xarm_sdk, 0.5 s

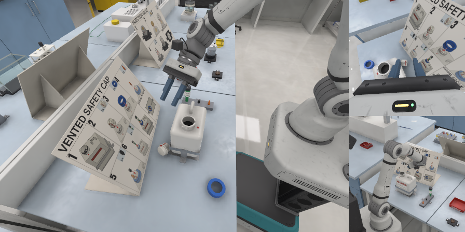R 536 239 221, 12 73 -67, 99 -14 2, 34. Base. Camera 344 571 582, 30 -58 -76, -89 -46 0
arm.set_servo_cartesian([535.7, 239.4, 220.8, 178.0, -47.7, 83.3])
arm.set_gripper_position(263)
base.move(0.0, 0.0, 0.0)

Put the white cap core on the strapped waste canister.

arm.set_servo_cartesian([532.1, 262.9, 203.6, 177.9, -35.3, 131.9])
arm.set_gripper_position(448)
base.move(0.2, 0.0, 0.0)
